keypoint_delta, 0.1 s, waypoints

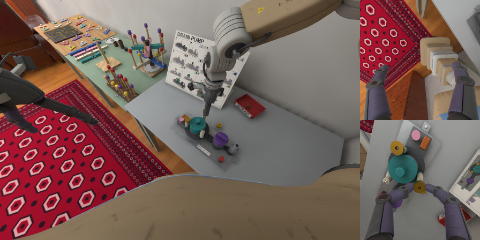R 106 428 320, 0 100 0, 26 0 97, 20, tips 0 -19 145, 0 17 146. L -308 260 153, 0 100 0, 99 0 15, 126, tips 0 75 146, 0 -74 147. Base. Camera 567, -2 84 54, 100 2 0

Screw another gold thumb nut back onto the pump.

R501515500505500514493499488t500514494i500478490 L499500500500500500500500500 B500500501
